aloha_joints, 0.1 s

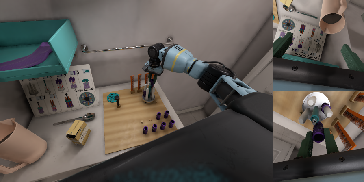R joints 81 38 -70 64 73 -92 78, 571 -336 179, 0 0 -100, 81 59 0, 25. L joints 96 76 -52 131 -88 103 -127, 355 348 431, 42 0 -91, 0 100 0, 110. Torso joints 515. Base. Camera 91 -30 642, 65 -26 -71, -37 -93 0
[1.667, 1.324, -0.906, 2.281, -1.529, 1.793, -2.216, 1.00, 1.408, 0.656, -1.214, 1.118, 1.281, -1.612, 1.355, 0.23, 0.515, 0.000, 0.000, 0.000]

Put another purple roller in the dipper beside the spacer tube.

[1.668, 1.324, -0.905, 2.282, -1.528, 1.794, -2.216, 1.00, 1.349, 0.637, -1.218, 1.080, 1.252, -1.545, 1.336, 0.19, 0.515, 0.000, 0.000, 0.000]
